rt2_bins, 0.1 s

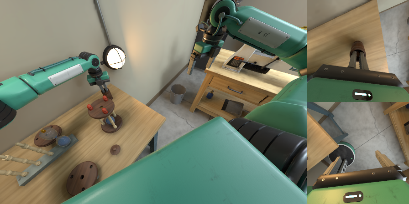R 408 -436 280, 0 0 -100, 0 -100 0, 110. L 702 24 87, 0 0 -100, -10 -100 0, 10. Base. Camera 123 -37 564, 56 -29 -78, -46 -89 0

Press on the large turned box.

0 128 128 128 128 128 128 0 128 128 128 128 128 128 231 128 128 128
